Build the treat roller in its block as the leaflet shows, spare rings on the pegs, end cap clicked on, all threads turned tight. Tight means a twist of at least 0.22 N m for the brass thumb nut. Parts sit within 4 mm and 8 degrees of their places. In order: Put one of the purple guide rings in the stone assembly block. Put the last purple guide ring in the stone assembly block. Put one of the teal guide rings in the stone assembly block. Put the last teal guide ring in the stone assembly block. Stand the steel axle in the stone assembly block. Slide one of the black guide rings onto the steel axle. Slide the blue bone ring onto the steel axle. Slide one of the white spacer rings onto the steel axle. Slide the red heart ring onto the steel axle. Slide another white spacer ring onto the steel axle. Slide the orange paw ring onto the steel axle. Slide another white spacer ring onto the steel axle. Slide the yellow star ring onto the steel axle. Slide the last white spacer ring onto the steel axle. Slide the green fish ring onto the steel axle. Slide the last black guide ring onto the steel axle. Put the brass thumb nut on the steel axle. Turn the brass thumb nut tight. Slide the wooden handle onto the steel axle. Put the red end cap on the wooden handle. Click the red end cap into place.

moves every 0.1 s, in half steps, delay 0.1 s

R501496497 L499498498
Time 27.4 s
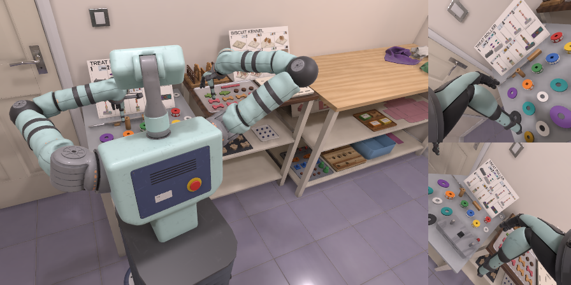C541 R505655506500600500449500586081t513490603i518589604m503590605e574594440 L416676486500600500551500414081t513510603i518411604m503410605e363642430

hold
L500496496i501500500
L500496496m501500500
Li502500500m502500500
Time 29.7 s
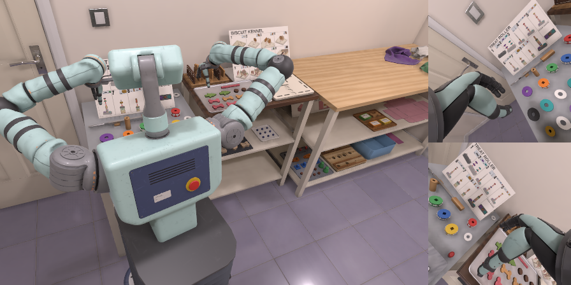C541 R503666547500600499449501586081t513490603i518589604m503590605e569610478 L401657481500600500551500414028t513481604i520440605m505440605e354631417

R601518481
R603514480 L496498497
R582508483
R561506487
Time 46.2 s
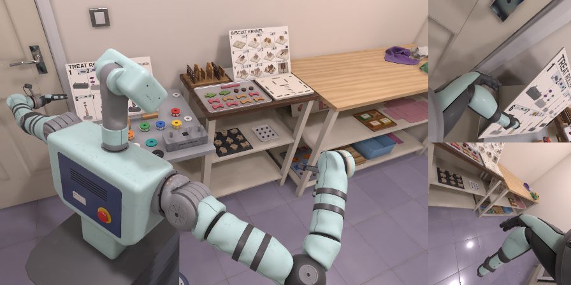C541 R599670398500600500553500585081t513490603i518589604m503590605e560652315 L327705551594507534533453418074t513504604i520418606m505418606e340679461

L522500445504516532500
L528502451502516533500
L531502456502516533500
L533502461504516532500
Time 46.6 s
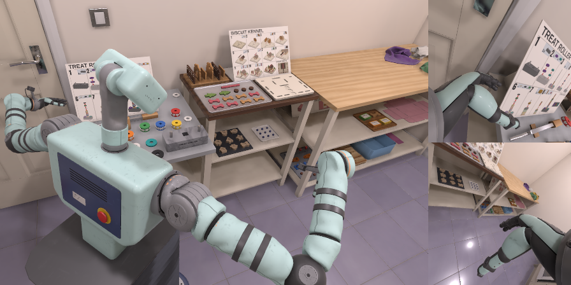C541 R599670398500600500553500585081t513490603i518589604m503590605e560652315 L331706540592531524535463414074t513504604i520418606m505418606e334686444

L538504465504516532500
L544504469502516533500
L549504473502516533500
L552504478504516532500
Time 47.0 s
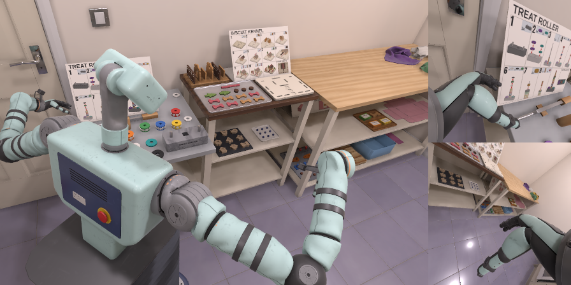C541 R599670398500600500553500585081t513490603i518589604m503590605e560652315 L340709532583554515533474410074t513504604i520418606m505418606e331686433

L553504480504514532500
L553504480504514532500
L554506477502516533500
L555506479502516533500
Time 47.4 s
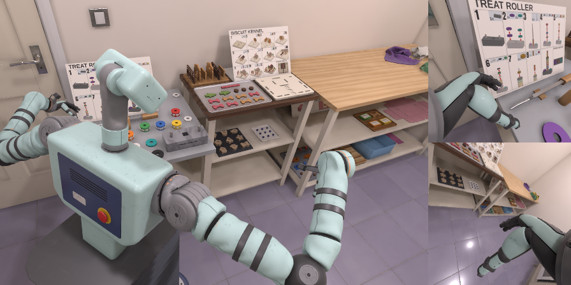C541 R599670398500600500553500585081t513490603i518589604m503590605e561652315 L351711527568573508529484406074t513504604i520418606m505418606e329685428

L555504479502516533500
L555504479502516533500
L555506479504514532500
L555506479504514532500
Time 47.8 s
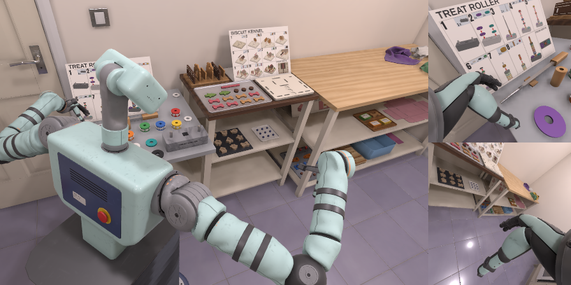C541 R599670398500600500553500585081t513490603i518589604m503590605e560652315 L363713523547588502521492403074t513504604i520418606m505418606e327682428

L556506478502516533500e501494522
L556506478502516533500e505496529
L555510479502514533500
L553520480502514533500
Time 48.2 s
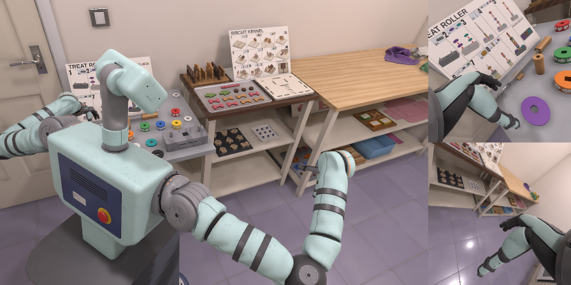C541 R599670398500600500553500585081t513490603i518589604m503590605e561652315 L375716519523597500511498401074t513504604i520418606m505418606e327680432

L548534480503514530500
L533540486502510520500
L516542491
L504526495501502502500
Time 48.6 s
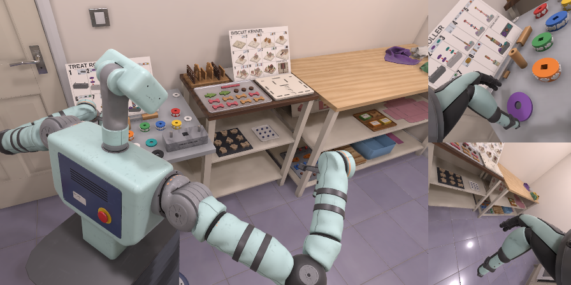C541 R599671398500600500553500585081t513490603i518589604m503590605e560652315 L384723515501600501502501400074t513504604i520418606m505418606e330682440

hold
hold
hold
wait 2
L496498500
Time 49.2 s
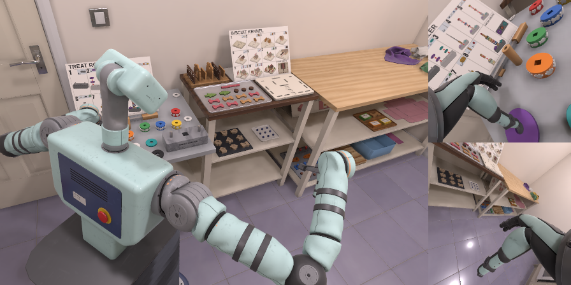C541 R599670398500600500553500585081t513490603i518589604m503590605e560652315 L385726515500600501501501400074t513504604i520418606m505418606e331684439

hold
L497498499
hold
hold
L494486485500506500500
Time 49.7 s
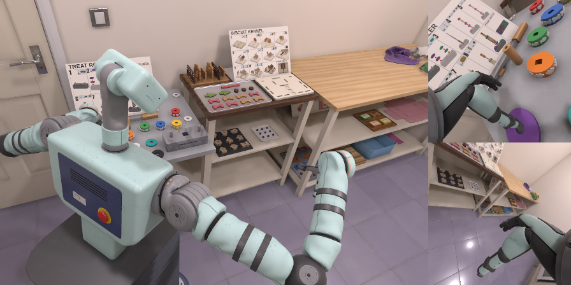C541 R599670398500600500553500585081t513490603i518589604m503590605e560652315 L385726515500600501501501400074t513504604i520418606m505418606e331684439

L489476467498514501500
L486476453498520501500
L486484449500522500500
L490508465499516498500
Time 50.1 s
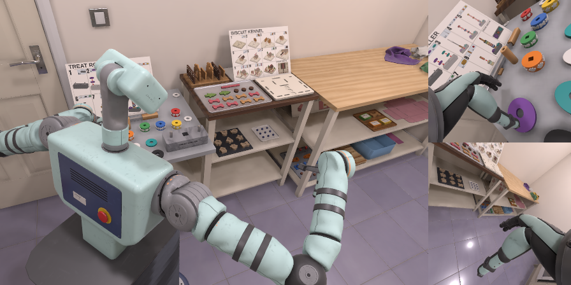C541 R599670398500600500553500585081t513490603i518589604m503590605e560652315 L383723508500600501490501401074t513504604i520418606m505418606e327679434

L496528484499508498500
L497522495
hold
hold
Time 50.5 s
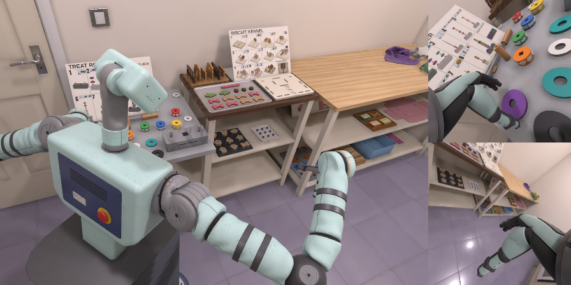C541 R599670398500600500553500585081t513490603i518589604m503590605e561652315 L382727504500600500484501401074t513504604i520418606m505418606e326679428

L499498498
L499500498
L499516498501500502500
L499530498
L500532500
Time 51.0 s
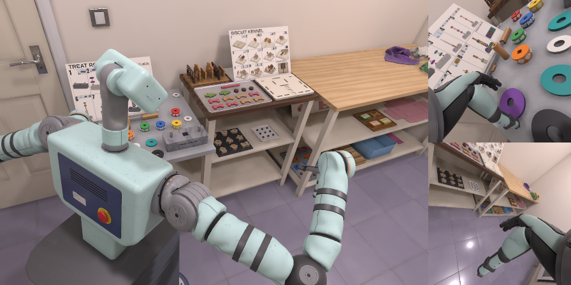C541 R599670398500600500553500585081t513490603i518589604m503590605e560652315 L382729504500600501484501401074t513504604i520418606m505418606e326680427

L500528500
L497516499
hold
Lm500499500
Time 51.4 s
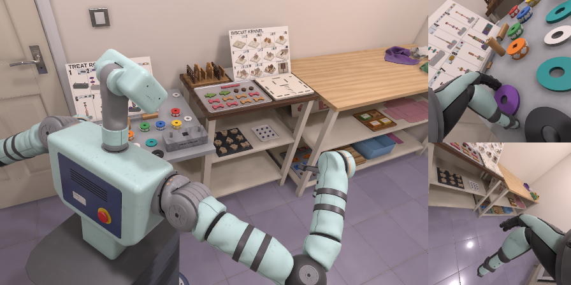C541 R599670398500600500553500585081t513490603i518589604m503590605e560652315 L382734504500600501484501401074t513504604i520418606m505418605e328683426

hold
Lt500496500i500502500m500502500
Lt500494500i500504500m500505500
Lt500494500
Lt500496500i500503500m500505500
Lt500497500i500503499m500505500
Lt500494500i500501500m500502500
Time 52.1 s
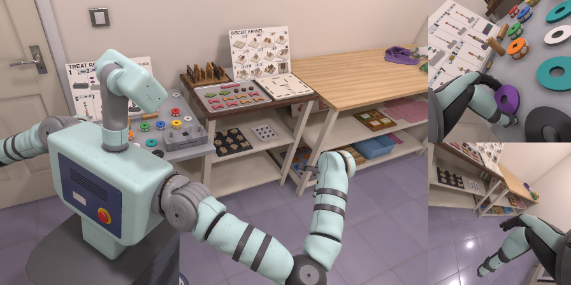C541 R599670398500600500553500585081t513490603i518589604m503590605e561652315 L382734504500600501484501401065t513498604i520422606m506421605e328683426

Lt500490500i500503500m500504500
hold
Lt500490500i500506500m500505500
Lt500492500
